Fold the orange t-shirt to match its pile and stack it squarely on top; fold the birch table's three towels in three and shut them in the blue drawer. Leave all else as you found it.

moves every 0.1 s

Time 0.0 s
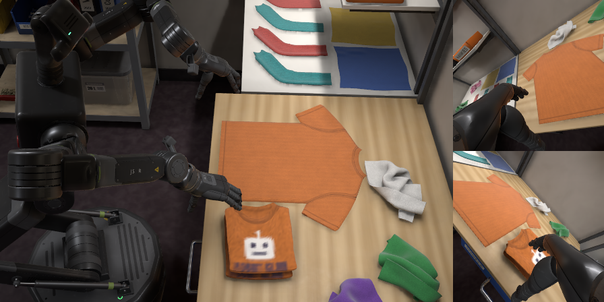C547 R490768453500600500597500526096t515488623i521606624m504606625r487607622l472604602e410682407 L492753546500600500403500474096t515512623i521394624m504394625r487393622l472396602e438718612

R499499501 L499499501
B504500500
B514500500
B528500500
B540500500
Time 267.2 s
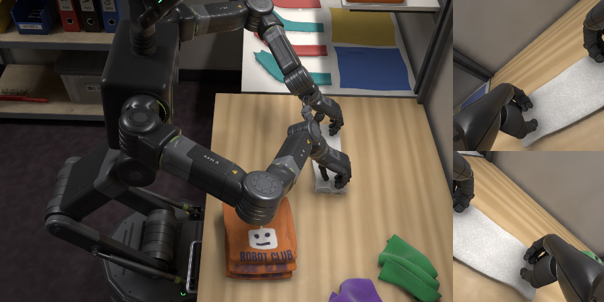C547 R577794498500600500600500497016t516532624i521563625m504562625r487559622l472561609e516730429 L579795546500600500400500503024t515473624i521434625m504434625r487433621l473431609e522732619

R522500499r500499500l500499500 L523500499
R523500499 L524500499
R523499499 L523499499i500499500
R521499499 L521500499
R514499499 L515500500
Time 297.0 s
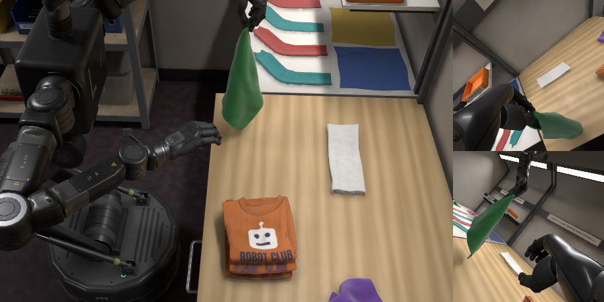C547 R485745488560571538560429538035t515522624i521571625m504571625r487572622l473574609e385721407 L514703557492600500400492504000t513461625i521447626m502447627r487453622l472451609e464686624

hold
hold
hold
L499499501
hold
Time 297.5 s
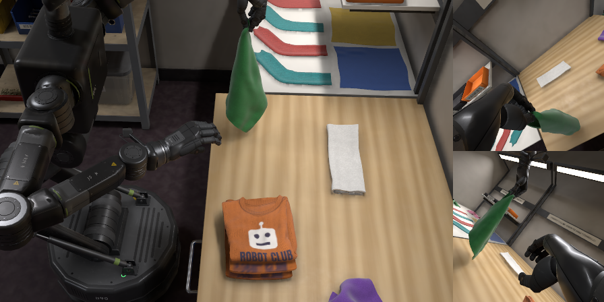C547 R485745488560571538560429538035t515522624i521571625m504571625r487572622l473574609e385720407 L514703557491600500400491504000t513461625i521447626m502447627r487453622l472451609e464685624

hold
hold
hold
hold
hold
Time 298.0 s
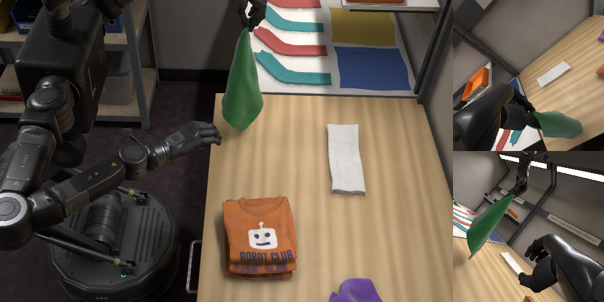C547 R485745488560571538560429538035t515522624i521571625m504571625r487572622l473574609e386720407 L514703557491600500400491504000t513461625i521447626m502447627r487453622l472451609e464685624

hold
hold
hold
hold
hold
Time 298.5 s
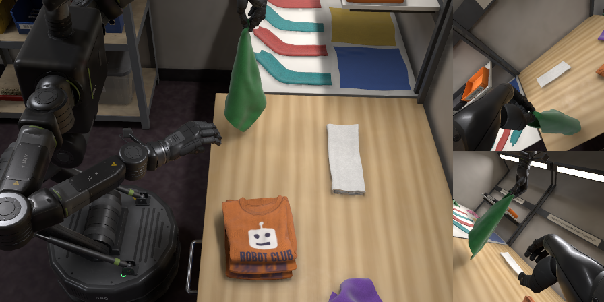C547 R485745488560571538560429538035t515522624i521571625m504571625r487572622l473574609e386720407 L514703557491600500400491504000t513461625i521447626m502447627r487453622l472451609e464685624

hold
hold
hold
hold
hold
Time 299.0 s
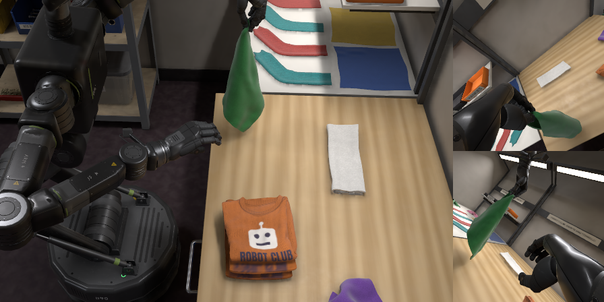C547 R485745488560571538560429538035t515522624i521571625m504571625r487572622l473574609e386720407 L514703557491600500400491504000t513461625i521447626m502447627r487453622l472451609e464685624

hold
hold
hold
hold
hold
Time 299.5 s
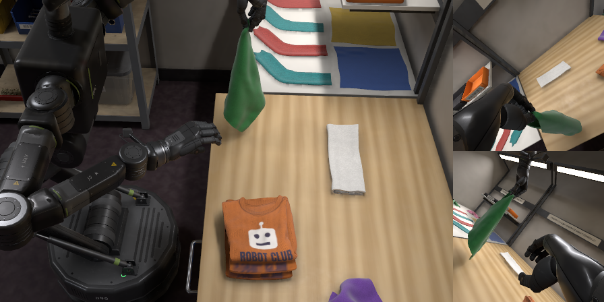C547 R485745488560571538560429538035t515522624i521571625m504571625r487572622l473574609e386720407 L514703557491600500400491504000t513461625i521447626m502447627r487453622l472451609e464685624

hold
hold
hold
hold
hold
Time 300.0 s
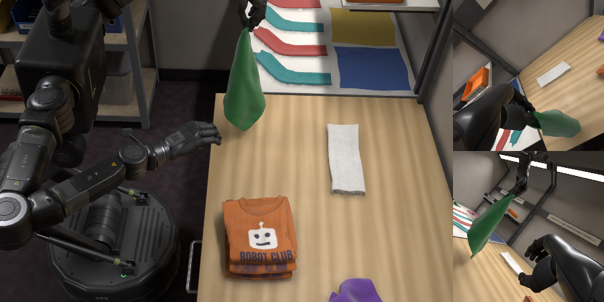C547 R485745488560571538560429538035t515522624i521571625m504571625r487572622l473574609e386720407 L514703557491600500400491504000t513461625i521447626m502447627r487453622l472451609e464685624

hold
hold
hold
hold
hold
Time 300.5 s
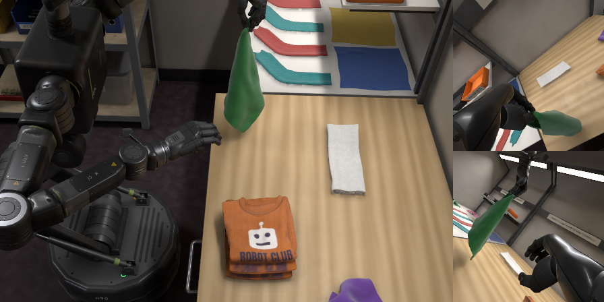C547 R485745488560571538560429538035t515522624i521571625m504571625r487572622l473574609e386720407 L514703557491600500400491504000t513461625i521447626m502447627r487453622l472451609e464685624

hold
hold
hold
hold
hold
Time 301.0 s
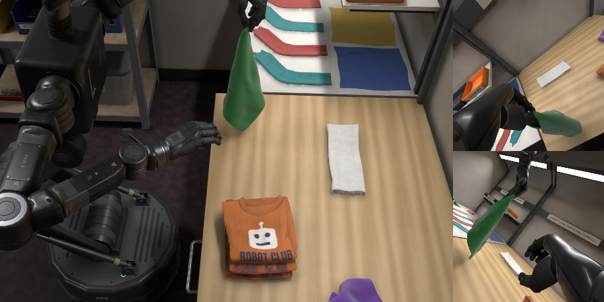C547 R485745488560571538560429538035t515522624i521571625m504571625r487572622l473574609e386720407 L514703557491600500400491504000t513461625i521447626m502447627r487453622l472451609e464685624

hold
hold
hold
hold
hold
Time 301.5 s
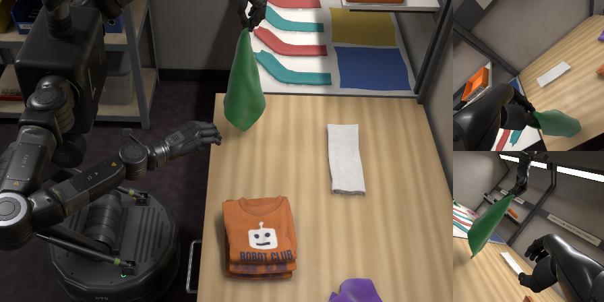C547 R485745488560571538560429538035t515522624i521571625m504571625r487572622l473574609e386720407 L514703557491600500400491504000t513461625i521447626m502447627r487453622l472451609e464685624

hold
hold
hold
hold
hold
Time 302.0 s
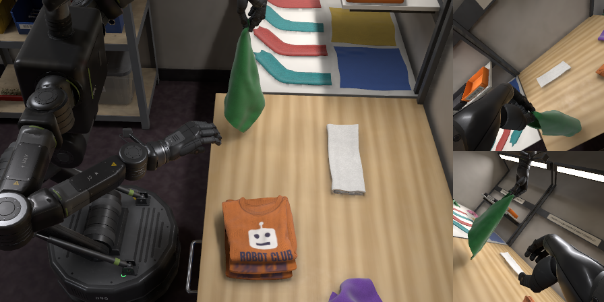C547 R485745488560571538560429538035t515522624i521571625m504571625r487572622l473574609e386720407 L514703557491600500400491504000t513461625i521447626m502447627r487453622l472451609e464685624

hold
hold
hold
hold
hold
L500499500501500499500
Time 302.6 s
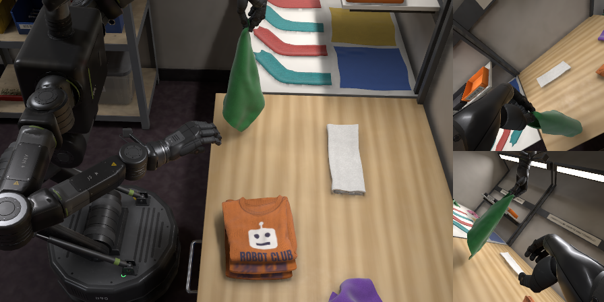C547 R485745488560571538560429538035t515522624i521571625m504571625r487572622l473574609e386720407 L514703557491600500400491504000t513461625i521447626m502447627r487453622l472451609e464685624

L500499498503499498500
L501499496506498497500
L502500495508498496500
L503500494510497495500
L503500493511497494500
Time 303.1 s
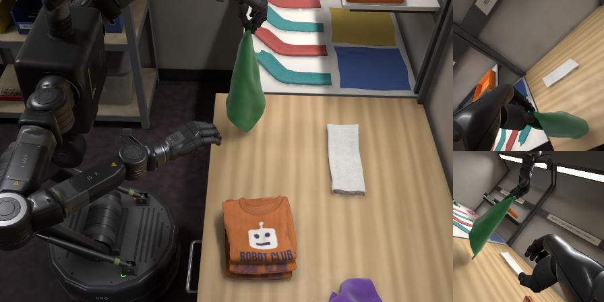C547 R485745488560571538560429538035t515522624i521571625m504571625r487572622l473574609e385720407 L515703555497599511400497501000t513461625i521447626m502447627r487453622l472451609e464682619

L503499493511497494500
L503500493510497494500
L504500493510496494500e496488479
L504501493511496494500e493484478
L503500493511497494500e494486477
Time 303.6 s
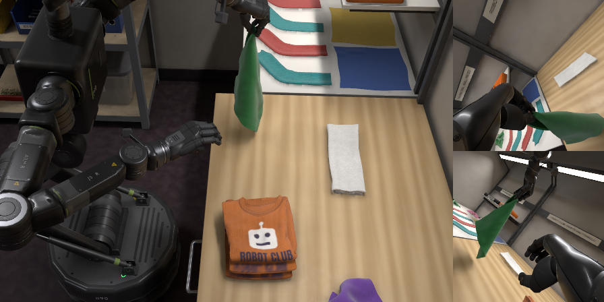C547 R485745488560571538560429538035t515522624i521571625m504571625r487572622l473574609e386721407 L518704551506595532401509495000t513461625i521447626m502447627r487453622l472451609e463677608

L503500492511497494500e496491476
L503500493511497494500
L504500493511497494500
L504501493511497494500
L504501493511496494500
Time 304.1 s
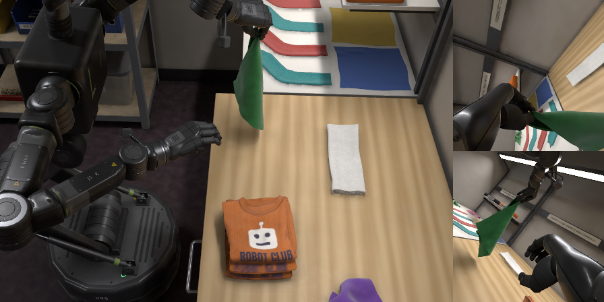C547 R485745488560571538560429538035t515522624i521571625m504571625r487572622l473574609e386721407 L521704547513586550402520492000t513461625i521448626m502447627r487453622l472451609e461674597

L503501493511496494500
L503501493510497494500e501506477
L503501493509497495500
L503501494509497495500
L502500496507498496500e500506483
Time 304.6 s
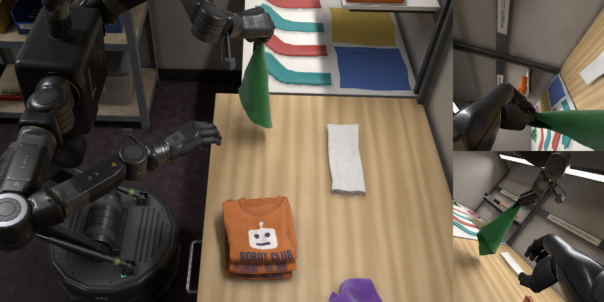C547 R485745488560571538560429538035t515522624i521571625m504571625r487572622l473574609e386721407 L522704544517576563405529491000t513460625i521448626m502447627r487453622l472451609e461676586

L501500497505499497500
L500500500503499498500
L500499501
L499499501500500500500
L499499501
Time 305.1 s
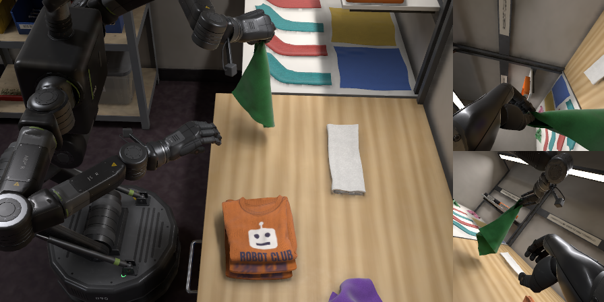C547 R485745488560571538560429538035t515522624i521571625m504571625r487572622l473574609e386721407 L523704543518572567406532491000t513460625i521448626m502447627r487453622l472451609e461678583

hold
hold
hold
hold
hold
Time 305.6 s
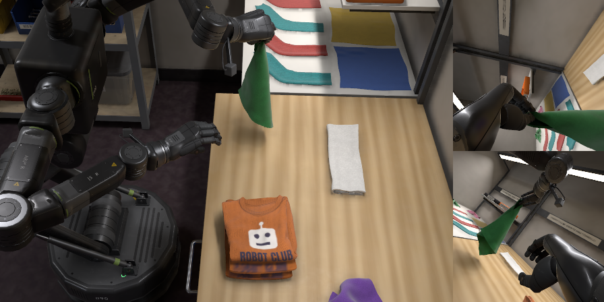C547 R485745488560571538560429538035t515522624i521571625m504571625r487572622l473574609e386721407 L523704543518572567406532491000t513460625i521448626m502447627r487453622l472451609e461678583

hold
hold
hold
hold
hold
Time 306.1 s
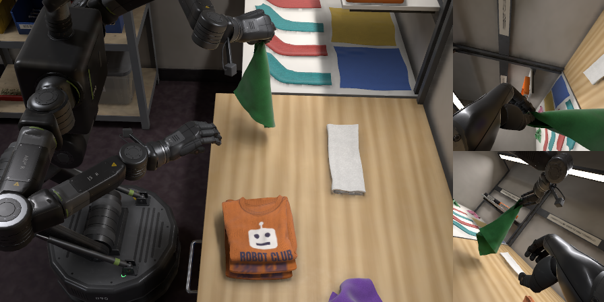C547 R485745488560571538560429538035t515522624i521571625m504571625r487572622l473574609e386721407 L523704543518572567406532491000t513460625i521448626m502447627r487453622l472451609e461678583

hold
hold
hold
hold
hold
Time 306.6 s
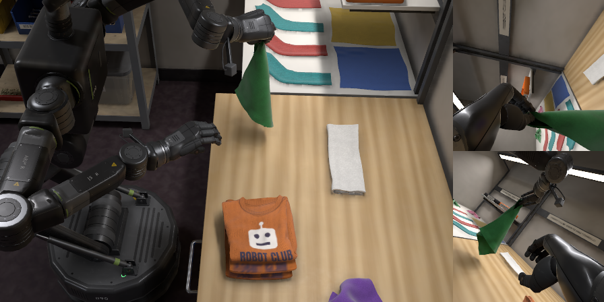C547 R485745488560571538560429538035t515522624i521571625m504571625r487572622l473574609e386721407 L523704543518572567406532491000t513460625i521448626m502447627r487453622l472451609e461678583

hold
hold
hold
hold
hold
hold
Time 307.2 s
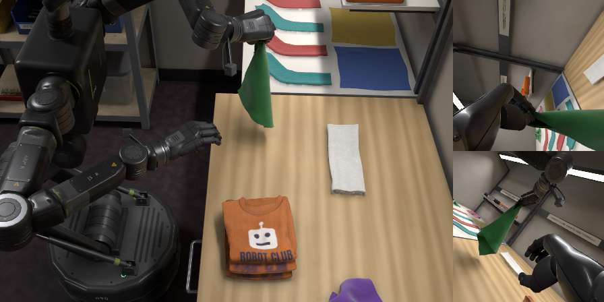C547 R485745488560571538560429538035t515522624i521571625m504571625r487572622l473574609e386721407 L523704543518572567406532491000t513460625i521448626m502447627r487453622l472451609e461678583

hold
hold
hold
hold
hold
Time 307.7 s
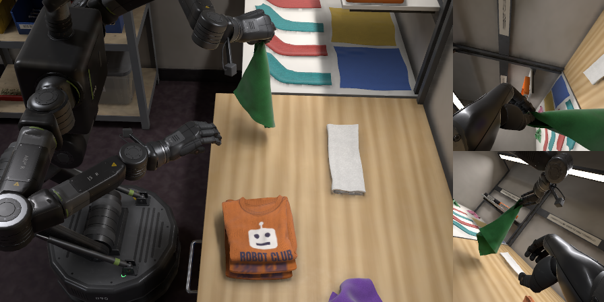C547 R485745488560571538560429538035t515522624i521571625m504571625r487572622l473574609e386721407 L523704543518572567406532491000t513460625i521448626m502447627r487453622l472451609e461678583

hold
R502502503501501500500t500497500i500503500m500503500r500503500l500503500 L499499500500500499500
R504504505503503500500t500495500i500505500m500505500r500504500l500505500 L500499500e503505498
R507506507506506500500 L500500499501500498500e504507497
R509508509508508500500 L501500499502500497500e503507496
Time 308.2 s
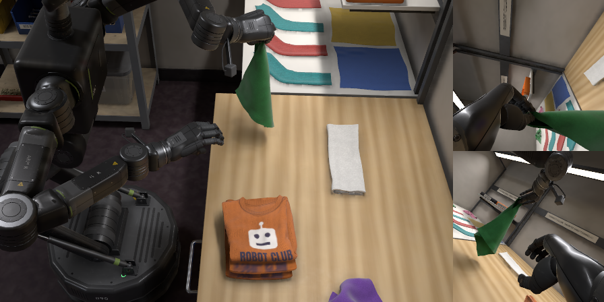C547 R487747489561569539561428532043t515518624i521576625m504576625r487576622l472578609e389721407 L523704543519571567406533492000t513460625i521448626m502447627r487453622l472451609e462679583

R511509511509510500500 L500500497502501496500
R511509512510511499500 L500500496502501496500
R511509514511511499500 L500499496502501496500
R510509514511511499500 L500499497502501496500
R508508514511511500500 L501500497502501496500
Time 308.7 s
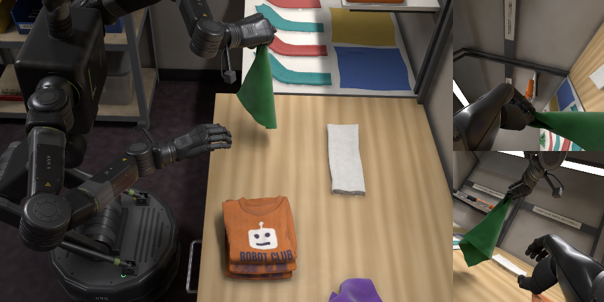C547 R493752495569561539564424507044t515517624i521576625m504576625r487576622l472578609e405723409 L524704541525567570408540495000t512460625i521448626m502447627r487453622l472451609e462680581

R506506514511511500500e536508510 L500500497502501496500e502506495
R503504514511511499500e536509512 L500500497502501496500
R502502514511511499500 L500499497502501496500e503508496
R500502515511511500500 L500499497502501496500
R499501515510511500500 L500500497502501496500
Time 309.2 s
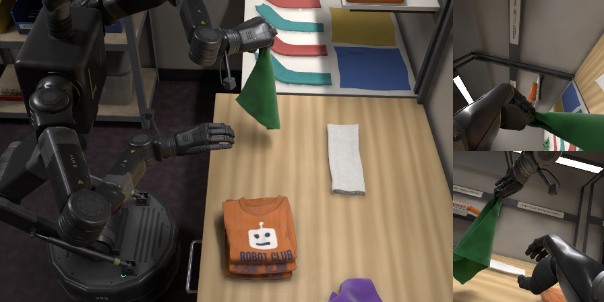C547 R496754501576553537563425479044t515517624i521576625m504576625r487576622l472579609e423729415 L525705539531563571411546498000t512460625i521448626m502447627r487453622l472451609e463683579

R499500516510511499500 L500499498502501496500
R498499516511511499500 L499499497502501496500e501505496
R498500516511511500500 L499499497502500496500
R498500516511511500500 L500500497502500496500e503510495
R498500517511511499500 L500499498502501496500
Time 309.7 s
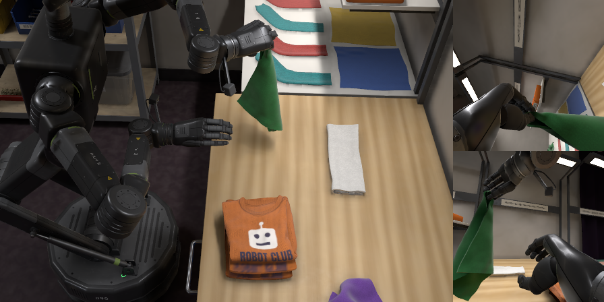C547 R495754508583546532556431454044t515517624i521576625m504576625r487576622l472579609e440739428 L526705537536558573414552501000t512460625i521448626m502447627r487453622l472451609e464686577

R498499517511511499500 L500500498501501497500e503508497
R497499517511511499500e518532533 L500499498501501496500e502508496
R497500517511511500500e511537534 L500500497502501496500
R496500516511511500500e506541535 L500500497502501496500
R496499517511511499500e497547537 L500499497502501496500
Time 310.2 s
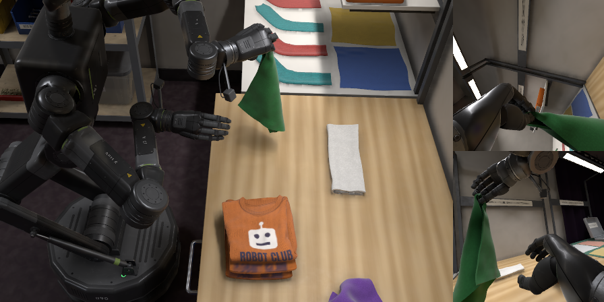C547 R495754516588540524545443431044t515517624i521576625m504576625r487576622l472579609e448755445 L527705535540554574418556504000t512460625i521448626m502447627r487453622l472451609e465688576

R495500517511511499500e486557541 L500500497502501496500e501507496
R495500516511511499500e479557544 L500499497502501496500
R494501516511511499500e477551546 L500500497501501497500e502510496
R493501516511511499500e476543548 L500499497502501496500e502509496
R492502516511511499500e476535548 L500500497502501496500
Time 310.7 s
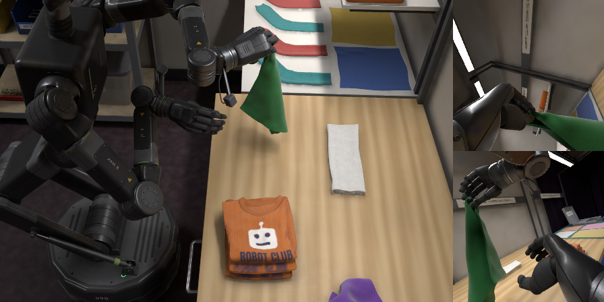C547 R492755523592536514530458414044t515517624i521576625m504576625r487576622l472579609e439781467 L527705533545549575421561507000t512460625i521448626m502447627r487453622l472451609e466692575

R492502516511511499500e477528548 L500500497502501496500e502508496
R492501515510510499500e479521544 L500500497502500496500
R492501514509509499500e481516540 L500500498501500497500e502509497
R494501511507507499500e485511531 L499499498501501497500e502508499
R495501509505505500500e489507522 L499499499e503508500
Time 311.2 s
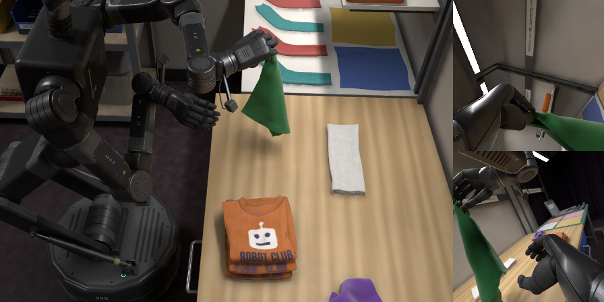C547 R489756529594534505515472405044t515517624i521576625m504576625r487576622l472579609e429792488 L528705531548544576425565509000t512460625i521448626m502447627r487453622l472451609e467696573

Re494503512
R498499502501501500500
hold
hold
hold
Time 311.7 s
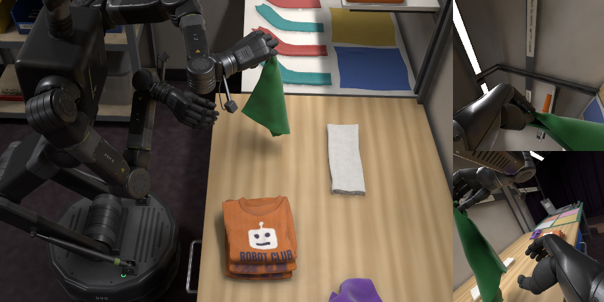C547 R488757530594535503512475404044t515517624i521576625m504576625r487576622l472579609e427792491 L528705531549543576425566510000t512460625i521448626m502447627r487453622l472451609e467697573

hold
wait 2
R503498503501501500500t500502500i500498500m500498500r500497500l500499500
R507497505502502500500t500505500m500499500l500496500e499500511
R512496507503504500500t501519497i500491499m500495499e505496515
R515497507503505500500t500501500i500499500m500500501e509493516 L499499501
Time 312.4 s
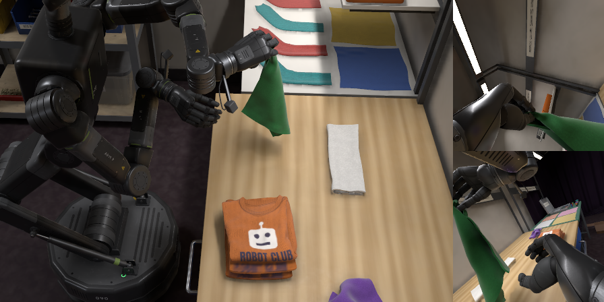C547 R491756532594535501509478403035t515524624i521573625m504574625r487574622l472575609e428792495 L528705531549543576425566510000t512460625i521448626m502447627r487453622l472451609e467696573

R519496508504506501500t501514497i500492499m500495499
R521497507505507501500t499493502i500502501m500499501
R521498506506507501500m500499500
R521498504505507501500
R521500502503505501500t500496500i500501500e514489508
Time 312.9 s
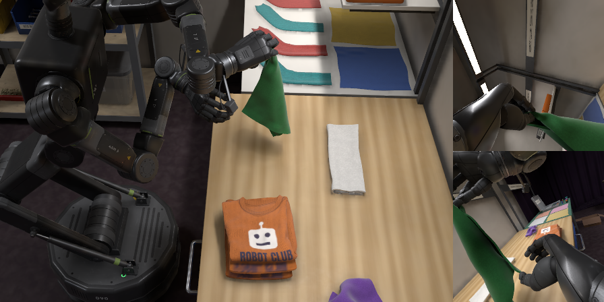C547 R502756534593537493498486401034t515523625i521572626m504572625r487573622l472575609e432787505 L528705531549543576425566510000t512460625i521448626m502447627r487453622l472451609e467697573

R522501500e517489498
R520504498e516490491
R518505498e514491490
R513504499e512493492
R509503499e508495494
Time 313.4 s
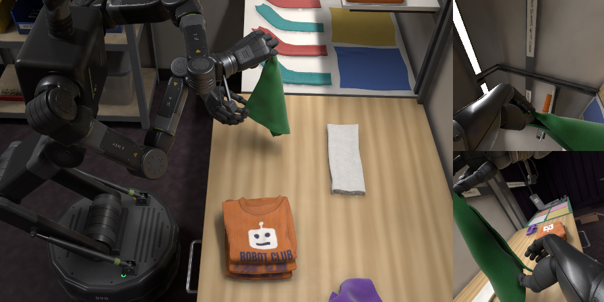C547 R512758534592537491496487401036t515521624i521572625m504572625r487573622l472575609e440783502 L528706531549543576425566510000t512460625i521448626m502447627r487453622l472451609e467696573

R505502500e504497497
Re502499499
R499499501
hold
hold
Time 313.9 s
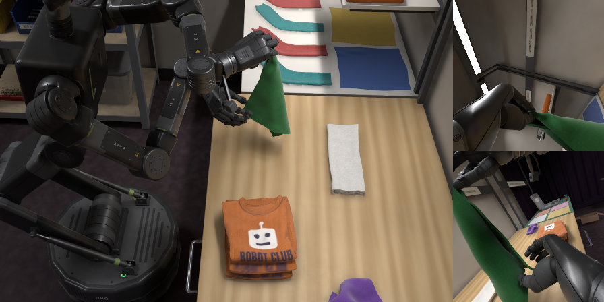C547 R513758534592537491496487401036t515521624i521572625m504572625r487573622l472575609e441782501 L528705531549543576425566510000t512460625i521448626m502447627r487453622l472451609e467697573

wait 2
Rt500505500i500495500m500495500r500494500l500496500
hold
Ri500495500m500495500r500494500l500495500
Rt500504500i500494500m500495500r500494500l500495500
Rt500504500i500495500m500495500r500494500l500495500
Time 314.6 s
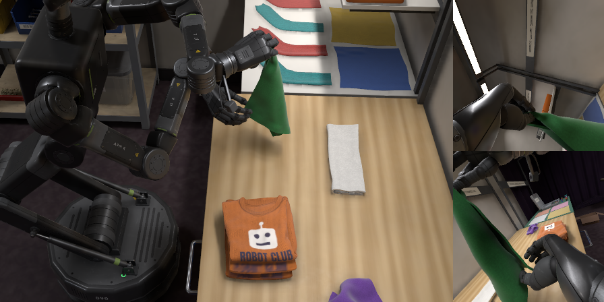C547 R513758534592537491496487401024t515527624i521566626m504566625r487566622l472569609e441782501 L528705531549543576425566510000t512460625i521448626m502447627r487453622l472451609e467697573

Rt500504500i500494500m500495500r500494500l500495500
Rt500504500i500494500m500495500r500494500l500494500
Rt500504500i500494500m500495500r500494500l500494500
Rt500504500i500494500m500495500r500494500l500494500
Rt500504500i500494500m500495500r500494499l500494500
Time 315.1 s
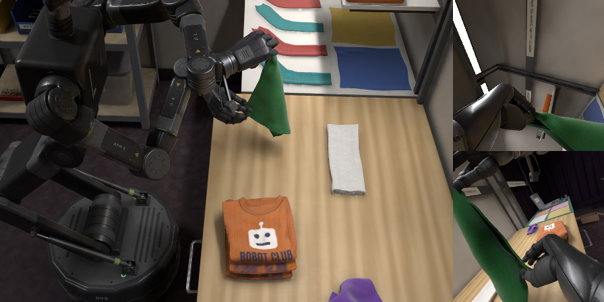C547 R513758534592537491496487401010t515533624i521557626m504558625r487556622l472560609e441782501 L528705531549543576425566510000t512460625i521448626m502447627r487453622l472451609e467697573

Rt500504500i500494500m500495500r500494499l500494500
Rt500504500i500493499m500495500r500494500l501494500
Rt500505500i500493498m500494500r500495500l501494500
Rt500506499m500494499r500496500l500495500
Rt500503499i500497499m500495499
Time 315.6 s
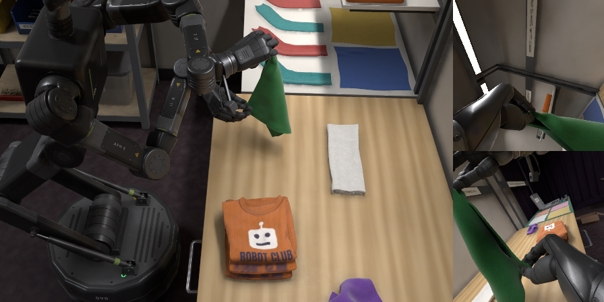C547 R513758534592537491496487401002t515535625i521551626m504552627r487548622l472551610e441782501 L528705531549543576425566510000t512460625i521448626m502447627r487453622l472451609e467697573

Rt502520493i499488495m500494496
Rt504536483i497479491m501490494
Rt506547473i496473486m501487492
R499499501m502486492
Rt506546472i496474486
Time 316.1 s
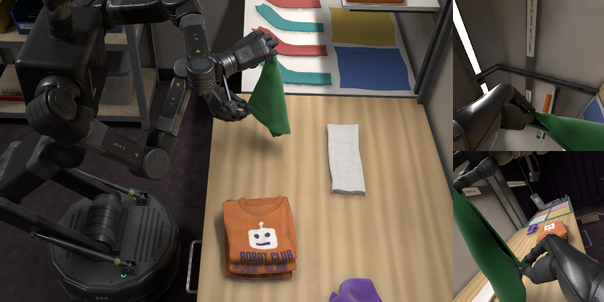C547 R513758534592537491496487401000t516536625i521549625m506552626r487547622l472549610e441782502 L528705531549543576425566510000t512460625i521448626m502447627r487453622l472451609e467697573

hold
hold
Ri496473485m503491495
hold
Rt506544473
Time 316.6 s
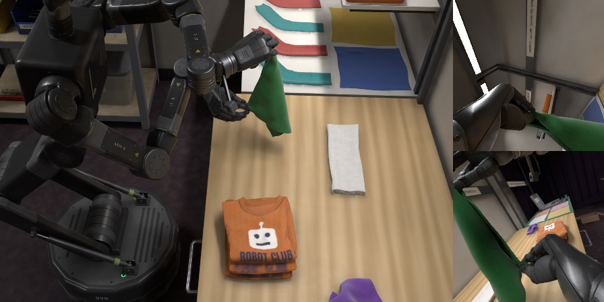C547 R513758534592537491496487401000t516538624i522551626m503546624r487547622l472549610e441782502 L528705531549543576425566510000t512460625i521448626m502447627r487453622l472451609e467697573

R499499500
hold
hold
hold
hold
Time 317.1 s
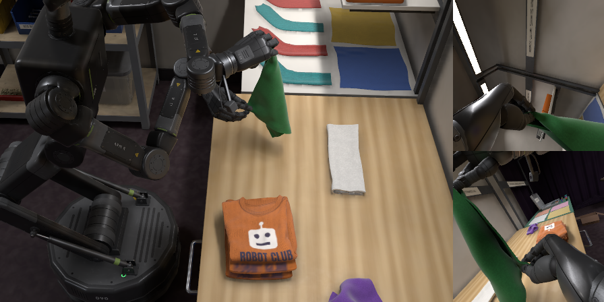C547 R513758534592537491496487401000t516539624i522551626m503546623r487547622l472549610e441782502 L528705531549543576425566510000t512460625i521448626m502447627r487453622l472451609e467697573

hold
hold
hold
hold
R498498498499499501500 L498498503499500500500
R496498496497497502500 L496497506498501501500
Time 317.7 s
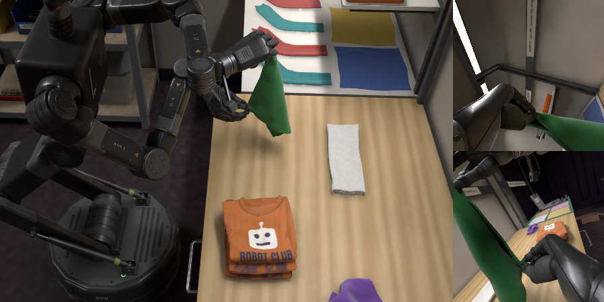C547 R513758534592538492496486401000t516539624i522551626m503546623r487547622l472549610e441782501 L528705531549544576425566510000t512460625i521448626m502447627r487453622l472451609e467696574

R494497493495494503500e501501483 L495496510496502501500e503492515
R493496491494492504500e502501478 L494496513495503502500e502487520
R492494490492491505500e497504480 L492496515494504503500e502487524
R492494489491491505500e491508484 L491497516494504504500e503490526
R492493489491490506500e487510487 L491497517493504504500e503492527
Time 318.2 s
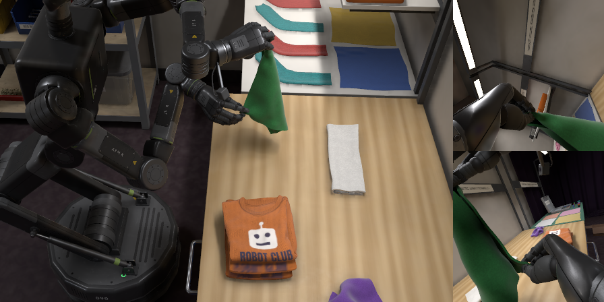C547 R510757529590544499511475404000t516539624i522551626m503546623r487547622l472549610e440784492 L525705537551552569423563509000t512460625i521448626m502447627r487453622l472451609e468691584

R492493489491490506500e487510489 L491497516493504503500e502494526
R492492490491490506500e488509490 L491497516493504503500e502496526
R492492489491490505500e493505486 L491498516494504504500e500493526
R492491489491490505500 L490498516493504504500e497488525
R493491489491490505500 L490499515493504504500e495486526
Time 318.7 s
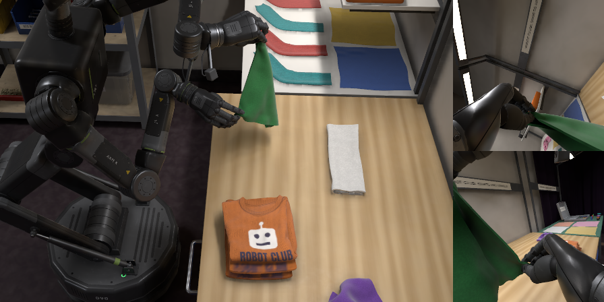C547 R506754524584553507531463412000t516539624i522551626m503546623r487547622l472549610e435787485 L521704544552563558420559508000t512460625i521448626m502447627r487453622l472451609e469688597

R493489490491490506500 L490500515493504504500e494486526
R493488490490490506500 L490501515493505504500e494489527
R493488490490490506500 L490502515493505503500e493489526
R494488490491490506500 L490503515493504503500e491488525
R494486491491490506500 L490503515493504504500e490488525
